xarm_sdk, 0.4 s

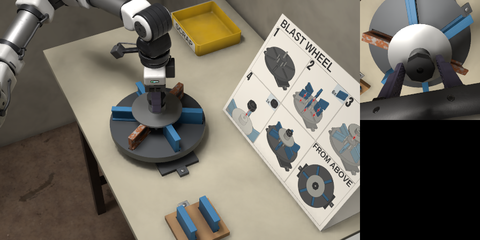R 627 -103 130, 0 1 -100, 45 89 1, 55. Base. Camera 240 -932 1036, 32 60 -73, 88 -48 0
arm.set_servo_cartesian([626.5, -103.0, 130.3, 179.6, 0.0, 153.3])
arm.set_gripper_position(424)
base.move(0.0, 0.0, 0.0)

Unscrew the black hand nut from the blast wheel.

arm.set_servo_cartesian([626.9, -103.1, 130.0, 179.7, 0.0, 136.6])
arm.set_gripper_position(270)
